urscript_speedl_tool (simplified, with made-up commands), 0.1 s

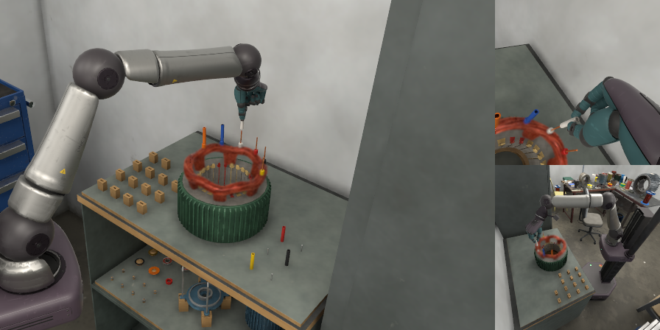R 37 663 1300, 0 100 4, 20 -4 98, 0, tips 15 38 124, 16 57 125, 7 45 65, -10 42 58, -22 41 53. Base. Camera 951, 4 54 84, 100 -7 0

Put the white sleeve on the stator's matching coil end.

speedl(in_tool([0.000, -0.001, 0.016, 0.00, 0.00, 0.00]), a=5)
rq_move(255)
set_thumb([0.000, 0.000, 0.000])
set_index([0.000, 0.000, 0.000])
set_middle([0.000, 0.000, 0.000])
set_ring([0.000, 0.000, 0.000])
set_little([0.000, 0.000, 0.000])
set_base([0.000, 0.000, 0.00])
